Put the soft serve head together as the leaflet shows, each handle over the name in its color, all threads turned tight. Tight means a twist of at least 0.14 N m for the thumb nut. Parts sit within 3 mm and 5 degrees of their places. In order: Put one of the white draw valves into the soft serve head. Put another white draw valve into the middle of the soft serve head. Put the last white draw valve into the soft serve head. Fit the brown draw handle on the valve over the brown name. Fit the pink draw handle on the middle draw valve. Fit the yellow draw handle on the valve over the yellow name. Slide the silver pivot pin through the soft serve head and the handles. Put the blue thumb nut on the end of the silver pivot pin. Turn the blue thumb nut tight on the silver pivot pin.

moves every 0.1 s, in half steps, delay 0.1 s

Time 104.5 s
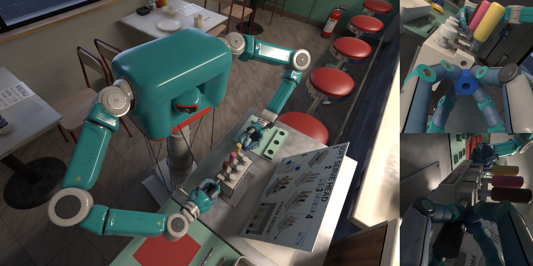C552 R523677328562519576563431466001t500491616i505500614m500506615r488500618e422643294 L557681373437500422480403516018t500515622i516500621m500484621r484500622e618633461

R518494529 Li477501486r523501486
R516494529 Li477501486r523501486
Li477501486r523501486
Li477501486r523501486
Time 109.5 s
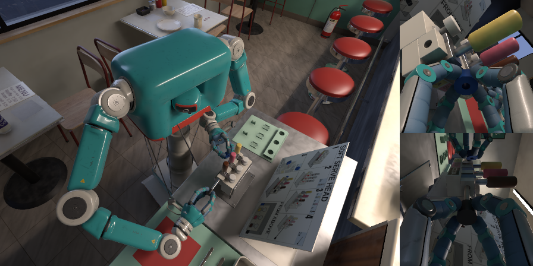C552 R518680319561499579555429457018t500484623i516500623m500515623r485500623e421652298 L537679361536495407522404514018t500515622i516500621m500484621r484500622e570692459

Rm500475484r525500484 L505498495i477502487r523502486
Rt500518489i473500482m500475483r525500483 L503498497i477502487r523502486
Rt500519489 L502498499i477502486r523502486
Li477502486r523502486
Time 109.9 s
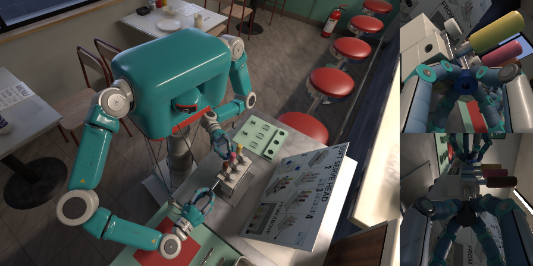C552 R518680320561499579555429457016t500485622i515500622m500514622r486500622e421652298 L538679360536495407522404514018t500515622i516500622m500484621r484500622e571692459

Li477502486r523502486
Li477502486r523502486
Li477502486r523502486
Li477502486r523502486
L499498504i477502486r523502486
R503498505 L491498518499504498500i477502486r523502486e508496510
R506498510i472500481 L485498535499510496500i477502486r523502486e517492525
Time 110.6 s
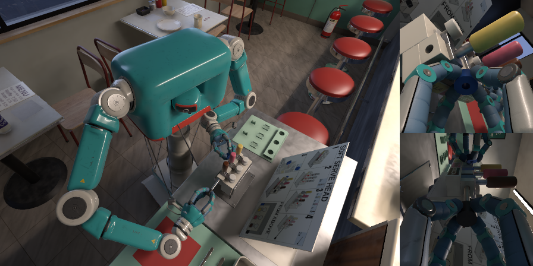C552 R518680320561499579555429457016t500485622i515500622m500514622r486500622e421652298 L538679361535494406522403514018t500515622i516500622m500484621r484500622e572692460

R511498515t500520488i471500480m500473482r527500482 L503500548499522487500i477502486r523502486e559470545
R512498517t500519488i472499481m500475483r525499483 L530502555499536479500i477502486r523502486e606434561
R514498518t500519489 L549500551498546475500i477502486r523502486e631400563
R514498518r525499484 L553500542497550472500i477502486r523502486e624378555
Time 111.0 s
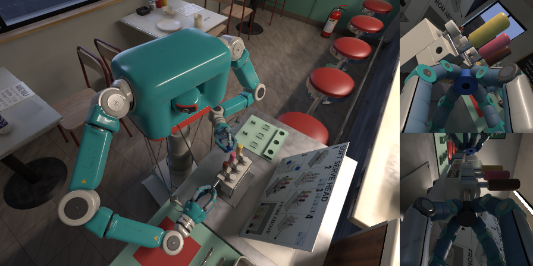C552 R520680323561499579555429457016t500485622i515500622m500514622r486500622e422653298 L542679372511490401512401511018t500515622i516500622m500484621r484500622e591679471

R518498521t500520487i471499479m500473482r527499482 L550502525497552470500i477502486r523502486
R520498526t500522485i468499475m500470478r530499478 L546502507497554468500i477502486r523502486
R518498525t500525482i465499471m500467474r532499474 L543504494499554469500i477502486r523502486
R516498520t500526482i464499470m500466473r534499473 L540504487499552469500i477502486r523502486
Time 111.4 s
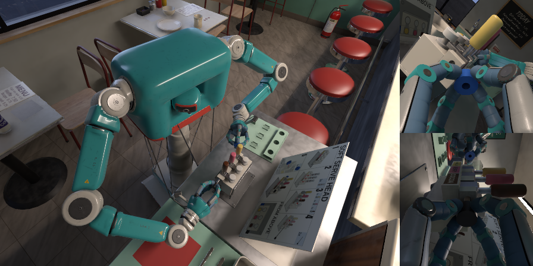C552 R524680328561499579555429457015t500486622i515500622m500514622r487500622e425654298 L551680374469491405494401512018t500515622i516500622m500484621r484500622e609654475

R513498515t500524483i466499472m501468475r532499475 L534502486500546473500i477502486r523502486
R511498513i465499472r532499475 L528500488501540478500i477502486r523502486
Rt500525482i464499470m501466473r533499473 L518500492500528484500i477502486r523502486
R503498503i464499470r533499473 L510500494500518490500i477502486r523502486
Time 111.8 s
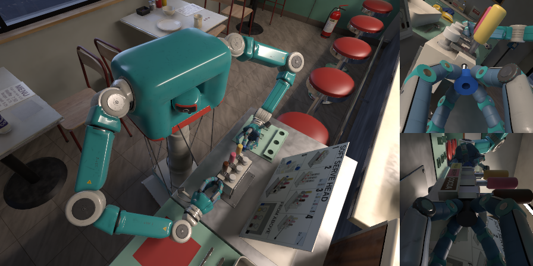C552 R526680330561499579555429457015t500486622i515500622m500514622r487500621e426655298 L557681372443499418480403515018t500515622i516500622m500484621r484500622e616638465

Rm501466473 L502498499501510496500i477502486r523502486
Li477502486r523502486
Li477502486r523502486
Li477502486r523502486
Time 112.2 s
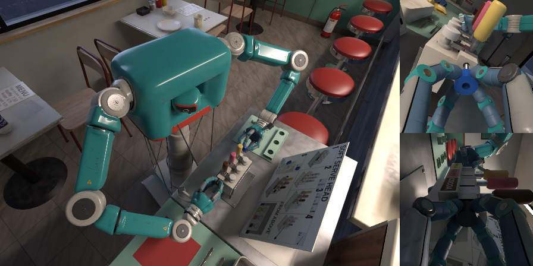C552 R526680330561499579555429457015t500486622i515500622m500514622r487500621e426655298 L557681372439500421479403515018t500515622i516500622m500484621r484500622e617636463

Li477502486r523502486
Li477502486r523502486
Li477502486r523502486
R505498505 Li477502486r522502486
R508498508 Li477502486r522502487
Ri464499469m501466473r533499474 Li477502486r523502487
Li477502486r523502486
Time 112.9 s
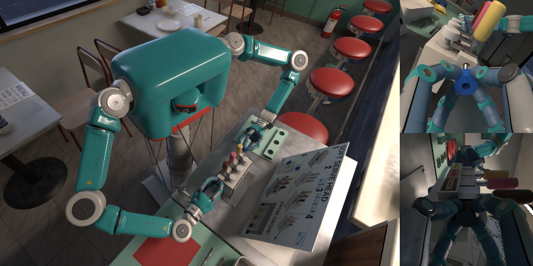C552 R526680330561499579555429457015t500486622i515500622m500514622r487500621e426655298 L557681372439500420479403515018t500515622i516500622m500484621r484500622e617636463

Li477502486r523502486
Li477502486m501524486r523502486
Li477502486r523502486
Ri464499469m501466473r533499474 Li477502486r523502486
Ri464499469m501466473r533499474 L502498500i477502486r523502486
R505498505494500492500i464499469m501467473r533499474 L498498493i477502486r522502486
R503498503486500482500i464499469m501467473r533499474 L491498487498500501500i477502486r522502486
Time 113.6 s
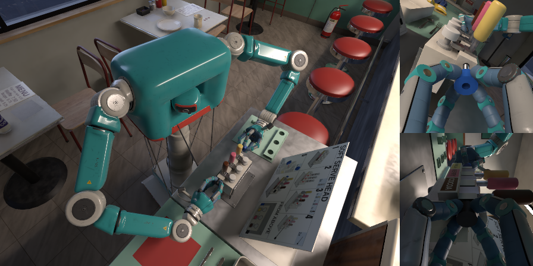C552 R526680330561499579555428457015t500486622i515500622m500514622r487500621e426655298 L557681371439500420479403515018t500515622i516500622m500483622r484500622e617636462

R501498502475500467500i464499469m501466473r533499474 L489498485t500484490i477502486r522502486
R501498502463500452500t500526481i464499469m501467474r533499474 L491498487i477502486r522502486
R501498502453500441500i464499469m501466474r533499475 L492496490500498500500i477502486r522502486
R501498502448500434500i464499469m501466474r533499475 L490496491t500483490i477502486r523502486
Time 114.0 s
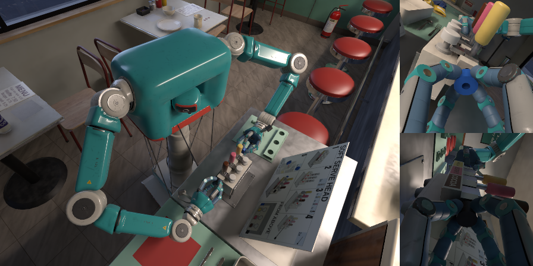C552 R526680330561499579532409475015t500486622i515500622m500514622r487500621e425658300 L555681368440499420480403516018t500515622i516500622m500484622r484500621e617638461

R503498505450500434500i464499469m501466474r533499475 L490496489500500500500i476502485m501524485r523502486
R503498505457500442500i464499469m501466473r533499474 L489496487i476502485m501525484r523502486
R503498505466500454500i464499469m501466473r533499474 L488496489i476502484m501525484r523502486
R504500507477500469500i464499469m501466474r533499474 Lt500482489i475502484m501525484r523502486
